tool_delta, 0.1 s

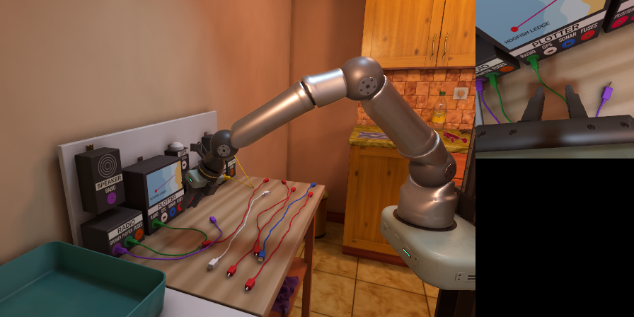R -147 359 828, -49 84 22, 61 16 78, 32. Base. Camera 454, 0 26 97, 100 1 0

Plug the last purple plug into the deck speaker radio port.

R500555509485514499500 B500500500
